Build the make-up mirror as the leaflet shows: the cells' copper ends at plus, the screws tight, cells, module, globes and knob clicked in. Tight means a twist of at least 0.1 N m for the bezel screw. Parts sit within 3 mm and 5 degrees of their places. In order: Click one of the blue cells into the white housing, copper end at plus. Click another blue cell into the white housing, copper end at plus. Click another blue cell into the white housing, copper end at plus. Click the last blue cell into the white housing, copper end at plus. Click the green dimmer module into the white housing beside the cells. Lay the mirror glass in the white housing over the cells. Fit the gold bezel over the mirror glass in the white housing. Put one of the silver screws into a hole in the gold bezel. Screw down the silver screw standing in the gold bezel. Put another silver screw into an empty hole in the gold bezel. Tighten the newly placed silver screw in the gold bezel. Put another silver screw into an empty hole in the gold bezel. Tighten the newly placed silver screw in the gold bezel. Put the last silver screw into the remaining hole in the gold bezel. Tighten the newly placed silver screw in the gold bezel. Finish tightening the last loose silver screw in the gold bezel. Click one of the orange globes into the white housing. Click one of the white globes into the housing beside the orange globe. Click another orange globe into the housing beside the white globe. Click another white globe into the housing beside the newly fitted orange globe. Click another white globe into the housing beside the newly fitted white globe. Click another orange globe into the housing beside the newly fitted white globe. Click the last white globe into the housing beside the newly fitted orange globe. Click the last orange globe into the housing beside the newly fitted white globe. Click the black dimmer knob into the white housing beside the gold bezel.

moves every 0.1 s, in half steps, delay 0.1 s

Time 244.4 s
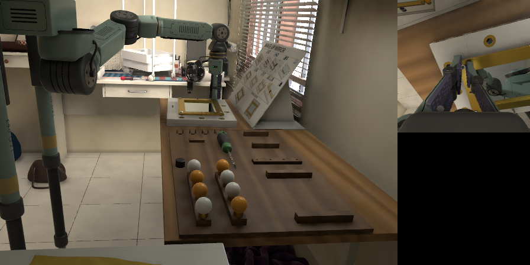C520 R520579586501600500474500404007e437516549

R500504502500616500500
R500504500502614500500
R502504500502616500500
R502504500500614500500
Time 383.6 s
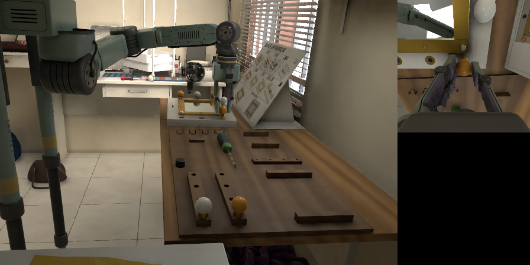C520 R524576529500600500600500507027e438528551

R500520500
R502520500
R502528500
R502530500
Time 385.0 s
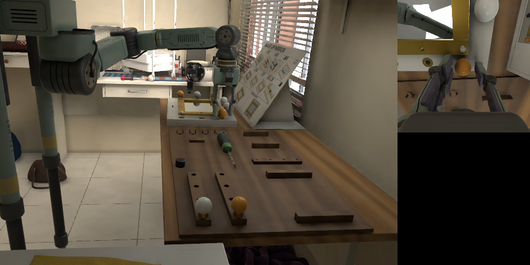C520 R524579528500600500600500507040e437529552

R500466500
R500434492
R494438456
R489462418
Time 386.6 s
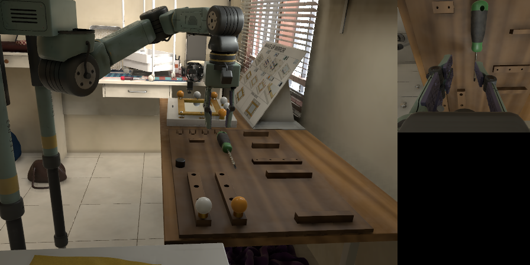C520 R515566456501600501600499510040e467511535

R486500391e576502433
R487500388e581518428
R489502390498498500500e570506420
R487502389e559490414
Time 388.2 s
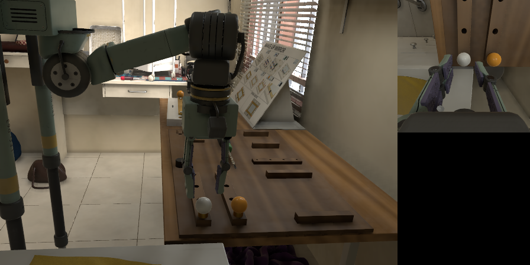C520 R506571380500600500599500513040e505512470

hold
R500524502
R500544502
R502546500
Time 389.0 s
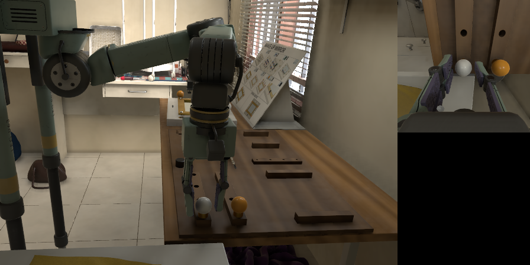C520 R506580380500600500599500513040e506516471

R500498500500500500460
hold
R500500500
hold
hold
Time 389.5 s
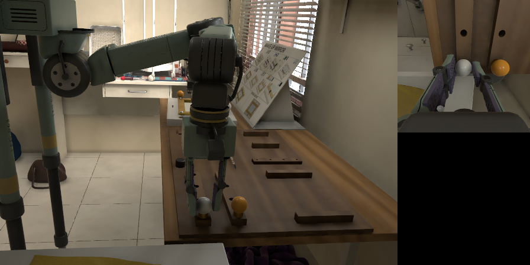C520 R506580380500600500599500513028e506516471

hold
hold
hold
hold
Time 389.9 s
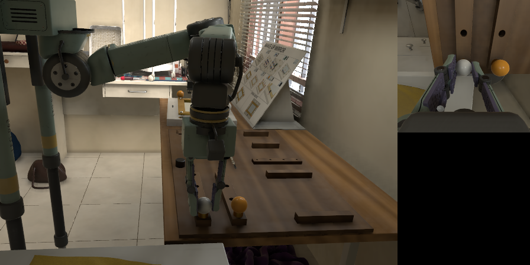C520 R506580380500600500599500513027e506516471

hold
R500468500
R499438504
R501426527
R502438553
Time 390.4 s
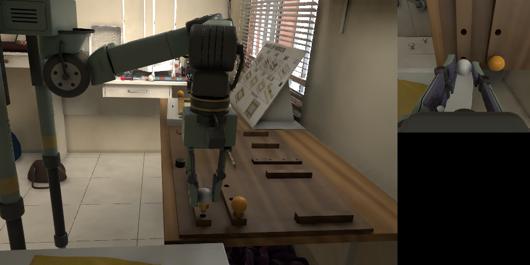C520 R506573381500600500599500512027e505513471

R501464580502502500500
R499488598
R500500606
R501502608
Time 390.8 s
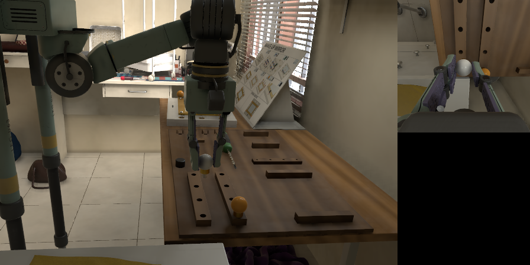C520 R506564396501600500599499512028e501509487

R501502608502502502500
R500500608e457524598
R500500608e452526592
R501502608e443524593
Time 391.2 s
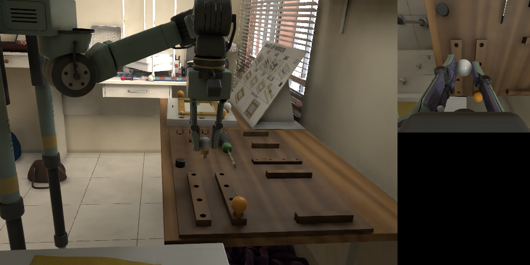C520 R506564420500600500599500511027e493512509

R501500608500502500500
R500500606
R501500608
R501502608e416506567
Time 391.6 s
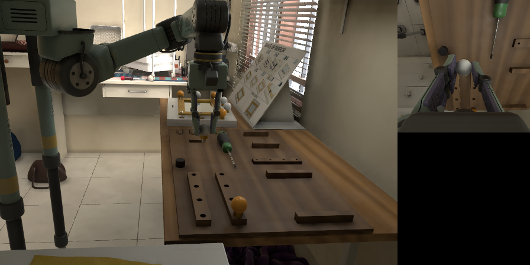C520 R506564443501600499600499510027e479518528

R501502608e405490561
R500500606502502500500
R500500608e408498545
R500500604e410490535
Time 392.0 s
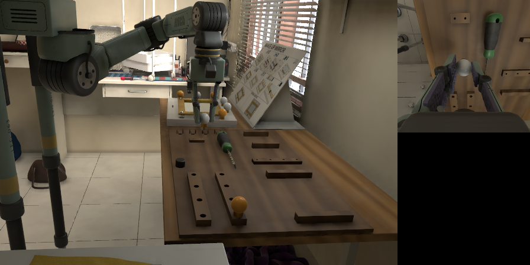C520 R506565466501600499600499509027e459520542

R501500608e415500530
R501500608502502500500e418496523
R501500608e420486515
R500498604e433496511
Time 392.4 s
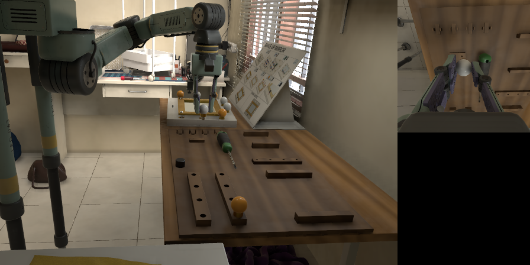C520 R507565490500600499600500508027e440519549

R500500606e443512511
R501502608e449512509
R502504606502502500500e451488501
R499508598e455486500
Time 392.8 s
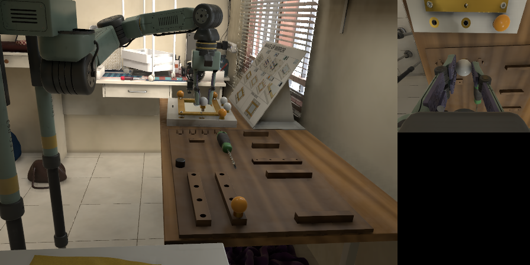C520 R507565513500600499600500508027e427520552

R500526563e475506503
R501542527
R503532507
hold
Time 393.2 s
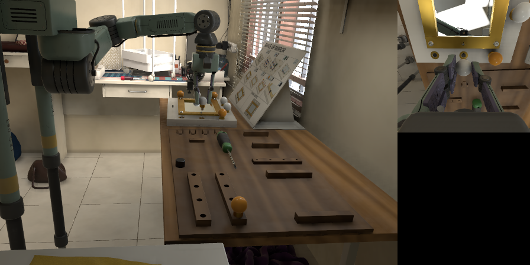C520 R507570527500600500600500507027e421521552

R500500498
hold
R500502500
R500510500
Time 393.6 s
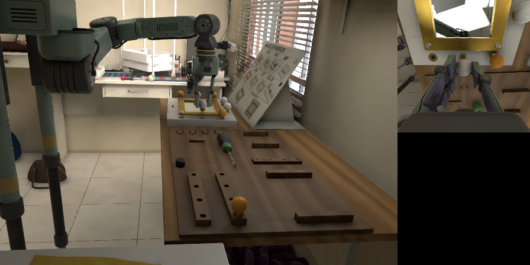C520 R507571527500600501600500507027e421521552

R500520500
R500520500
R500516500
R500514500
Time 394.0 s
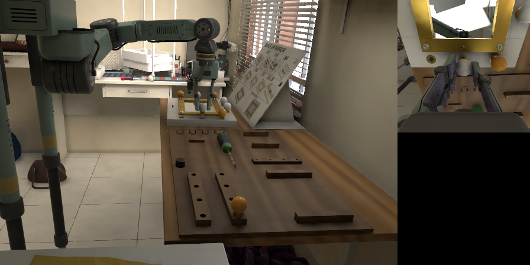C520 R507575527500600501600500507027e421523553

R500514500
R500516500
R500520500
R502522500
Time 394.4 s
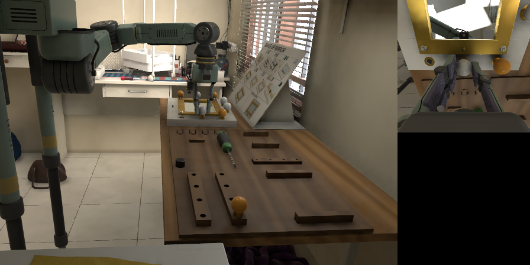C520 R507578527500600500600500507027e421524553

R502526500
R502528500
R502526500498500500500
hold
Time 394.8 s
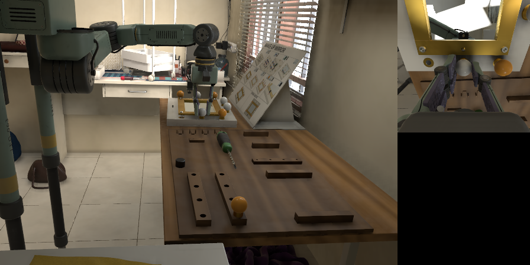C520 R506579527500600501600500507027e421525553

hold
R502514498
R502504498500500500513
R502502498
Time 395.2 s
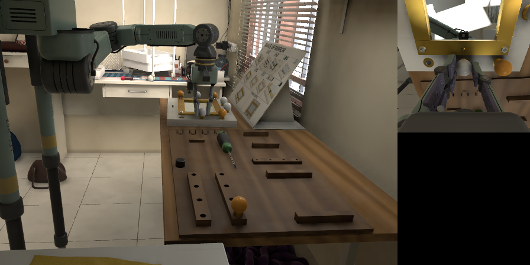C520 R506579527500600500600500507027e420525553

hold
hold
hold
hold
R500466500
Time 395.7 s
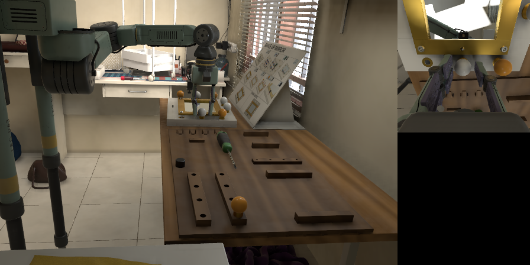C520 R507579527500600500600500507040e420525553

R499436494
R504438460
R509462422
R513480399
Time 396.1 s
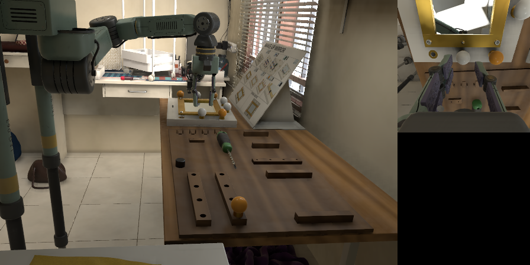C520 R507569524501600500600499507040e422520552

R510494394500498502500
R511500392
R513502392498498500500
R511502390
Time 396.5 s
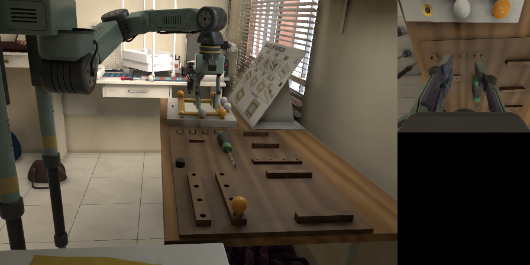C520 R510566501500600501600500508040e434514549

R511500392
R511500390
R511500390e584494463
R513500390498498500500e593510459
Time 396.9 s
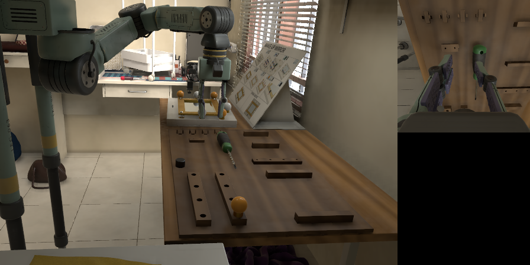C520 R512566477500600501600500509040e450509543

R513500389e593504449
R513500392e585494441
R511500392e587512439
R511502390498498500500e589518430
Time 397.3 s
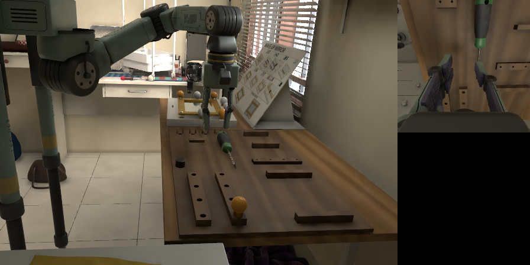C520 R515566454500600501600500510040e470509532

R513502392
R511500390
R511498390
R513500390
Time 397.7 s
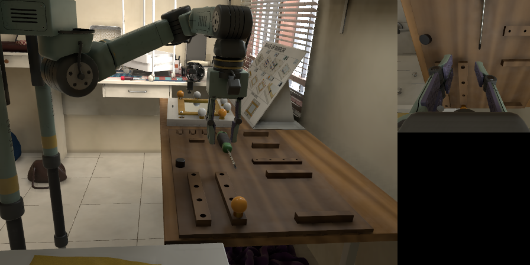C520 R517567430500600500599500511040e488510515

R513500392500498498500
R511500390e550514402
R511500390e548532401
R513502390498500500500
